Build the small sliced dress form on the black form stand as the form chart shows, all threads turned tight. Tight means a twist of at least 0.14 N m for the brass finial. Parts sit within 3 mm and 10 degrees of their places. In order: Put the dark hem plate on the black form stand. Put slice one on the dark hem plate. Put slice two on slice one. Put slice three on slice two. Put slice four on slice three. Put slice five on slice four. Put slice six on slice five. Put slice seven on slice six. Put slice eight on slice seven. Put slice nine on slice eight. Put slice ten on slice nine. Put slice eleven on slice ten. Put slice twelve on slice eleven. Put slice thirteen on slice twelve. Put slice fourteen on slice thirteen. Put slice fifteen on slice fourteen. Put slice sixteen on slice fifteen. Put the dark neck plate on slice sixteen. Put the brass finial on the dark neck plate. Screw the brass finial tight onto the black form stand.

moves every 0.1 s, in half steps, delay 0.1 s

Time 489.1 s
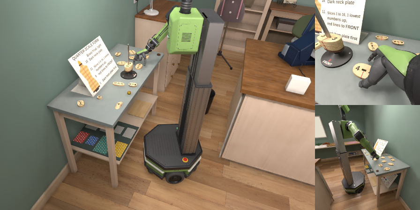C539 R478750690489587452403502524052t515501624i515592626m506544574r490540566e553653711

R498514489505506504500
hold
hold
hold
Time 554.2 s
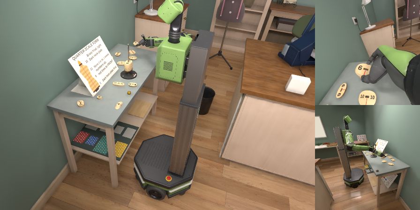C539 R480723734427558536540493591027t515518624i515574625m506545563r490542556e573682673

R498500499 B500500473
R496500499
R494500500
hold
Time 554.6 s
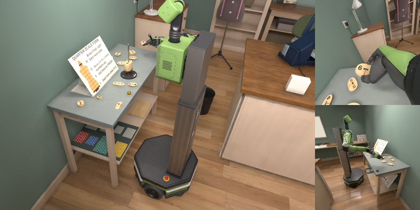C539 R488723737429558540544493589027t515518624i515574625m506545563r490542556e579683671

hold
hold
hold
R500492500e500492500
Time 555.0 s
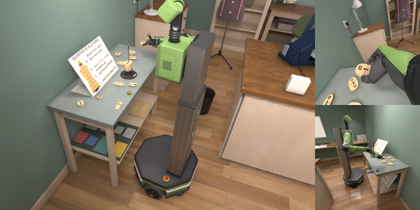C539 R488723737429558540544493589027t515518624i515574625m506545563r490542556e579684671

R500476500e500476500
R500460500e500460500
R501450498e499450502
R499450497e500452500
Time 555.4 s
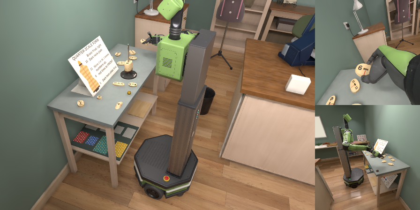C539 R488716737429558540544493589027t515518624i515574625m506545563r490542556e579677671

R498458499e500460500
R500476500e500478500
hold
R500500500
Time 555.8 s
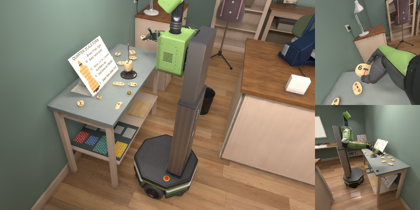C539 R488710737429558540544493589027t515518624i515574625m506545563r490542556e579671671

hold
hold
R483482493504492501500
R465466484505482504500
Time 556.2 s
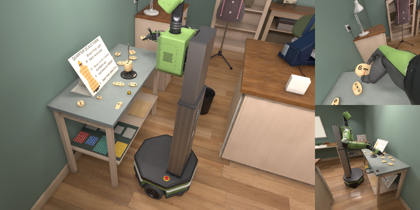C539 R487709736428558539543493590027t515518624i515574625m506545563r490542556e579671671

R449450476509472505500
R441442469509468505500
R438438461510464506500
R439438457509464504500
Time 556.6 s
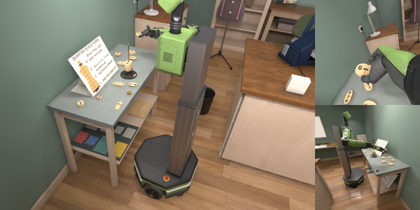C539 R475698730419553525523488597027t515518624i515574625m506545563r490542556e578663674

R442442452509464504500
R445446449510462502500
R449450444510462502500
R454452441509464499500
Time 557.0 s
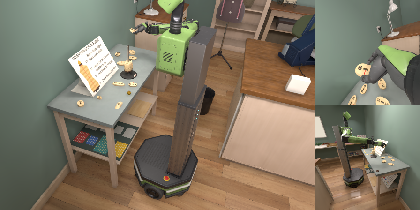C539 R464687718414550507497481598027t515518624i515574625m506545563r490542556e576655677

R457456438509464499500
R463460436508464497500
R466466433508462497500
R470470433508462495500
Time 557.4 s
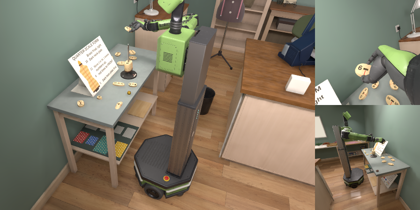C539 R456678704416552488471476593027t515518624i515574625m506545563r490542556e574644679

R475474432507464494500
R479478432507464492500
R482482431508464490500
R486486430508464490500
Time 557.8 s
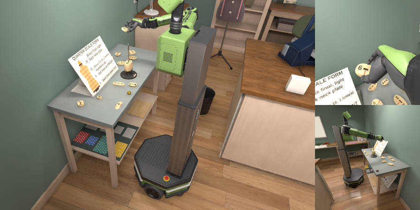C539 R452674689424558470447473581027t515518624i515574625m506545563r490542556e571634680

R492492432507466488500
R496496434506466485500
R499500435506466485500
R502502439507466483500
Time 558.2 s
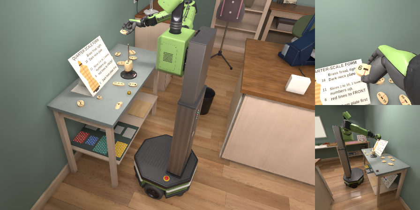C539 R451673675440566456427476564027t515518624i515574625m506545563r490542556e567623679

R505506442507468483500
R508508445507468481500
R511512450508468479500
R513516456509470478500
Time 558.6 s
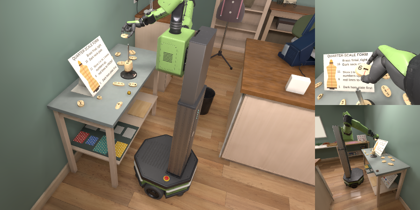C539 R454676663460576448412484544027t515518624i515574625m506545563r490542556e560612677

R515520461507472477500
R515520467507474477500
R511518478508480479500
R507514488506486485500
